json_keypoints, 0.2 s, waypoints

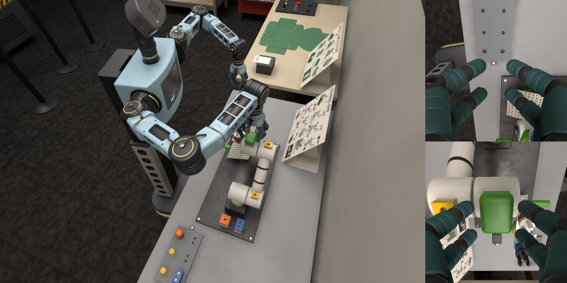R 470 -131 1148, 0 0 -100, -99 16 0, 46, tips 18 -31 131, 19 31 131, -19 31 131, -19 -31 131. L 350 330 1014, 0 0 -100, 99 -16 0, 21, tips 18 19 131, 19 -18 131, -19 -18 131, -19 18 131. Base. Camera 486 -736 1896, -17 58 -80, 98 21 -6
{"right": {"points": [469.2, -130.9, 1268.4, 502.0, -136.2, 1148.6, 437.3, -125.5, 1148.3], "thumb": [18.5, -30.8, 131.3], "index": [18.6, 30.9, 131.4], "middle": [-18.6, 30.6, 131.2], "ring": [-18.6, -31.0, 131.3]}, "left": {"points": [349.2, 330.0, 1134.2, 369.9, 327.0, 1014.3, 329.7, 333.8, 1014.1], "thumb": [18.2, 18.5, 131.0], "index": [18.6, -18.4, 130.8], "middle": [-18.6, -18.4, 130.9], "ring": [-18.6, 18.3, 131.0]}, "base": [0.0, 0.0, 0.000]}

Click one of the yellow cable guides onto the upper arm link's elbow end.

{"right": {"points": [454.4, -153.6, 1290.0, 483.1, -158.3, 1170.1, 426.3, -148.9, 1169.9], "thumb": [18.5, -25.8, 131.3], "index": [18.6, 25.9, 131.4], "middle": [-18.6, 25.6, 131.2], "ring": [-18.6, -26.0, 131.3]}, "left": {"points": [349.3, 330.3, 1134.0, 369.9, 327.4, 1014.0, 329.8, 334.1, 1013.9], "thumb": [18.2, 18.5, 131.1], "index": [18.6, -18.8, 130.8], "middle": [-18.6, -17.9, 130.9], "ring": [-18.6, 17.6, 131.3]}}
